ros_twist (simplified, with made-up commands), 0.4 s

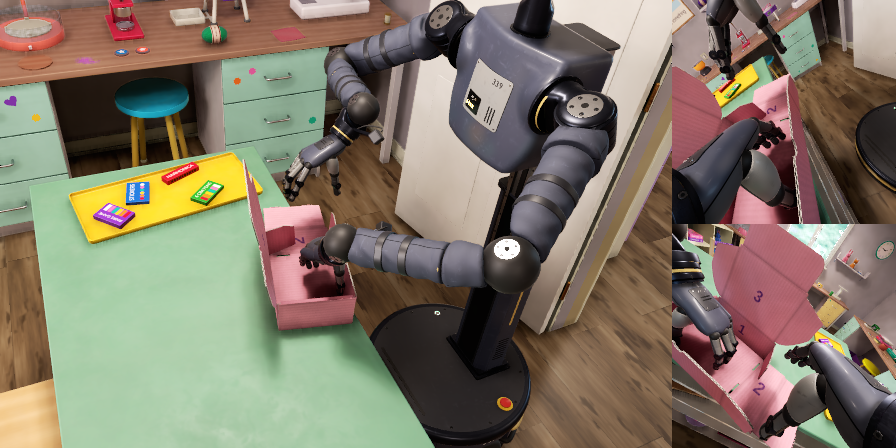R 454 -113 980, 14 15 -98, 99 0 14, 96, tips 15 -12 123, 21 106 124, 4 107 125, -12 107 122, -28 104 102. L 484 57 885, -12 1 -99, -4 100 1, 81, tips 15 1 124, 21 -95 125, 4 -95 125, -13 -95 121, -28 -96 107. Base. Camera 943 916 1853, -36 -67 -64, -91 42 7

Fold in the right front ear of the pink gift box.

right_twist: {linear: {x: 0.000, y: 0.000, z: 0.000}, angular: {x: 0.00, y: 0.00, z: 0.00}}
right_gripper: {position: 0.096}
right_thumb: {thumb_x: 0.000, thumb_y: 0.000, thumb_z: 0.000}
right_index: {index_x: 0.000, index_y: 0.000, index_z: 0.000}
right_middle: {middle_x: 0.000, middle_y: 0.000, middle_z: 0.000}
right_ring: {ring_x: 0.000, ring_y: 0.000, ring_z: 0.000}
right_little: {little_x: 0.000, little_y: 0.000, little_z: 0.000}
left_twist: {linear: {x: -0.077, y: -0.013, z: -0.014}, angular: {x: 0.00, y: 0.00, z: 0.00}}
left_gripper: {position: 0.081}
left_thumb: {thumb_x: 0.000, thumb_y: 0.000, thumb_z: 0.000}
left_index: {index_x: 0.000, index_y: 0.000, index_z: 0.000}
left_middle: {middle_x: 0.000, middle_y: 0.000, middle_z: 0.000}
left_ring: {ring_x: 0.000, ring_y: 0.000, ring_z: 0.000}
left_little: {little_x: 0.000, little_y: 0.000, little_z: 0.000}
cmd_vel: {linear: {x: 0.000, y: 0.000}, angular: {z: 0.000}}
